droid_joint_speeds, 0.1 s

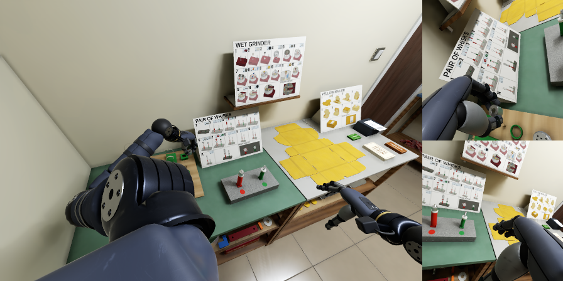R joints 61 21 -74 94 -118 44 -158, 522 111 279, -8 35 -93, 62 75 23, 96, tips 15 -12 123, 21 106 124, 4 106 125, -13 107 122, -28 104 102. L joints -42 31 60 116 55 -69 -3, 257 592 222, 0 0 -100, -91 -41 0, 14, tips 16 -33 125, 24 -62 125, 6 -62 125, -10 -43 56, -22 -41 51. Torso joints 832. Base. Head 61 42. Camera 90 74 770, 36 65 -67, 88 -48 0

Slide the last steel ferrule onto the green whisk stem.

[0.00, 0.00, 0.00, 0.00, 0.00, 0.00, 0.00, 0.00, 0.000, 0.000, 0.000, 0.000, 0.000, 0.000, 0.000, 0.000, 0.000, 0.000, 0.000, 0.000, 0.000, 0.000, 0.000, 0.33, 0.36, -0.54, 0.06, -0.09, -0.04, 0.18, 1.00, 0.000, 0.000, 0.000, 0.000, 0.000, 0.000, 0.000, 0.000, 0.000, 0.000, 0.000, 0.000, 0.000, 0.000, 0.000, 0.000, 0.000, 0.000, 0.00, 0.00, 0.00]
